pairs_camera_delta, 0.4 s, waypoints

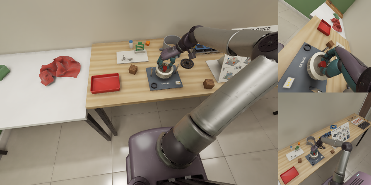R 154 -150 752, 0 52 86, -100 -3 2, 19, tips 14 29 124, 23 63 125, 6 62 124, -10 41 57, -22 41 51. Base. Camera 646, 0 -52 -86

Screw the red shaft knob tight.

position x=+0 y=+1 z=+0 rotation rx=+0.5 ry=+31.1 rz=+51.2 grip=-16 thumb thumb_x=+4 thumb_y=+15 thumb_z=-4 index index_x=-1 index_y=-7 index_z=-2 middle middle_x=+0 middle_y=-4 middle_z=-1 ring ring_x=+0 ring_y=+2 ring_z=-1 little little_x=+0 little_y=+1 little_z=-1 | base forward=-1 left=+1 turn_left=+0.0
